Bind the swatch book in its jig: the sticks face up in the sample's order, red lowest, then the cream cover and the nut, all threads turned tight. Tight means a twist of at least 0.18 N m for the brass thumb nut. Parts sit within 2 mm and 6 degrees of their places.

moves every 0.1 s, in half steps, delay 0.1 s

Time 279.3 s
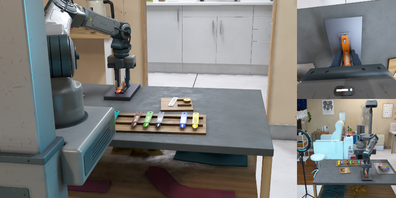C517 R471620673500600500598500481031e427536601

hold
hold
R500484500
R502464497
R512440484
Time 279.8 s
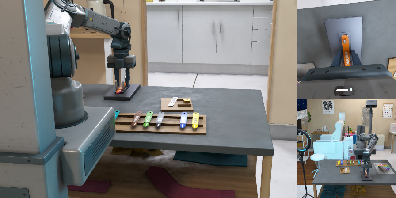C517 R471619673500600500598500481031e427535601

R526430464
R549448433e488442481
R566476409e492448482
R573496399500498500500e505452484
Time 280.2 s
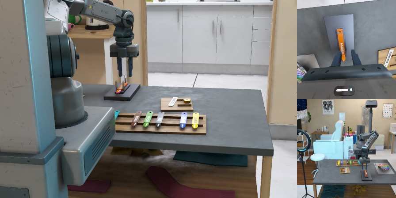C517 R476607665500600501598500481031e425524598

R574498398e514454485
R575500396498498499500e522462487
R575500396497498501500e528468488
R574500398497498501500
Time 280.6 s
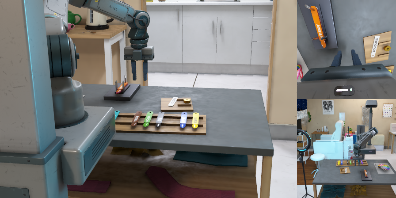C517 R492606644500600501598500483031e427515594

R574500398500498500500
R574500398500498500500
R574502398498498499500
R573508399498498499500
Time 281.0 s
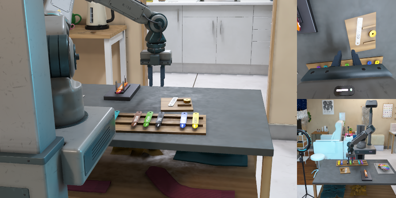C517 R508606622500600501599501484031e436508592

R573514399500498500500e561494494
R573522399500498500500
R571530403
R568532408498498499500
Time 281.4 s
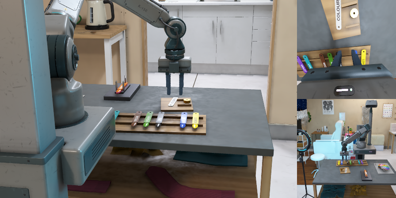C517 R524609601500600501599500486031e449506590

R562530416
R546524439500498500500
R528514461
R513506482
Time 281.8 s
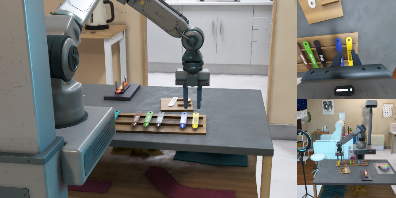C517 R537616583500600500599500487031e464508588

hold
R500500500
R500500500
hold
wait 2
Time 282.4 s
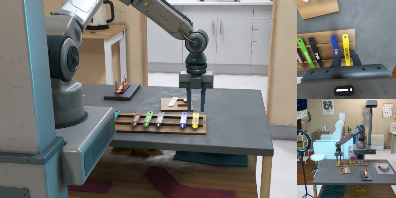C517 R539616581500600500599500487031e466508587

hold
R500510500
R500522500
R500530500
R500530500e506524510
R500524500e504520509
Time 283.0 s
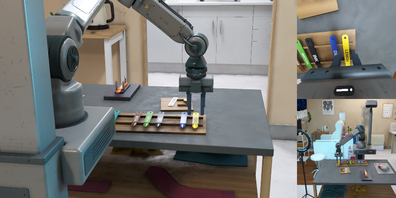C517 R539620581500600500599500487031e468510588

R500516500e504512505
Re502502501
hold
hold
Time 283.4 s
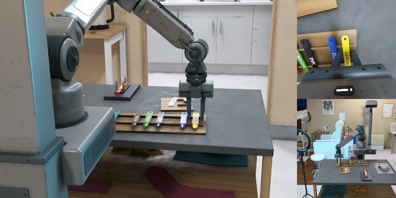C517 R539624581500600500599500487031e469513589

R500500500500500500481
hold
hold
hold
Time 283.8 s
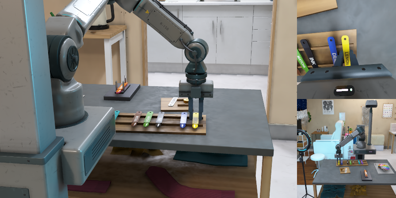C517 R539624581500600500599500487019e469513589

hold
R500500500500500500491
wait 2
R500482500
R497462505
R476446530
R452444558500502500500
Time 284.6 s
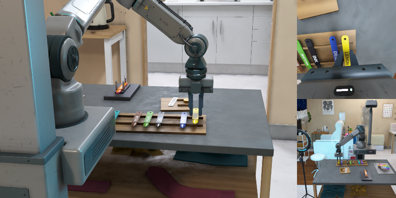C517 R538619582500600500599500487019e467511588

R433458581
R422478596
R418488603499502502500
R417490604e419512515
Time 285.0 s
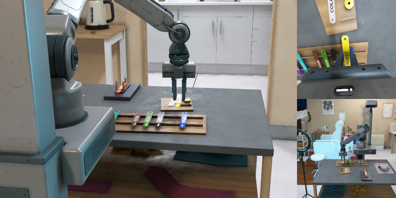C517 R523611600500600500599500486019e452506589

R418490603500502500500
R418490603500504500500
R418488603
R418488603
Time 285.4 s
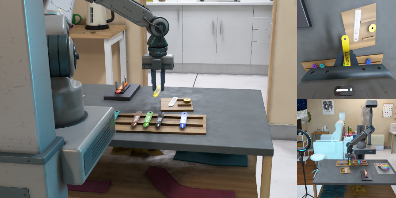C517 R506609622500600499599500484019e436508592

R417490604503502499500
R418494603e453534509
R418498603500502500500
R418502603500502500500
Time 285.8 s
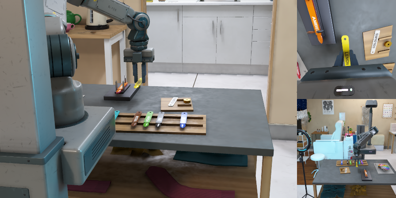C517 R488607643500600500598500482019e425513593

R420506599
R427508592502502501500
R445506570
R466504545
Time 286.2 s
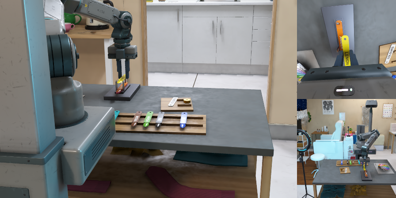C517 R471608664500600500598500481019e421523596

R484500519
R497500505
hold
hold
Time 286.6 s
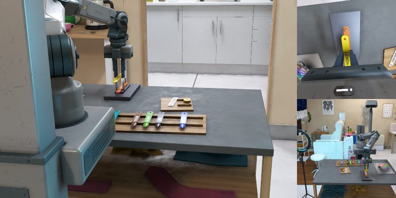C517 R468609667500600500598500481019e421526597

R500500500
hold
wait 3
R504500509
R508502518
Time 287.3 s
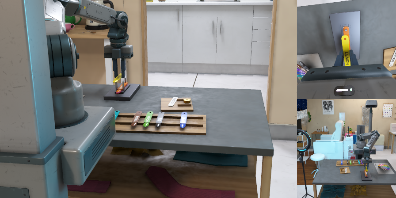C517 R468609668500600500598500481019e421526597

R510504522
R509504519
R506506513
R505506508
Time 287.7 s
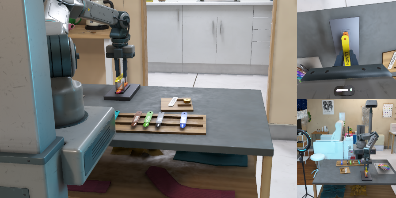C517 R470609672500600500598500481019e425529599

R502506504
R499504502
hold
hold
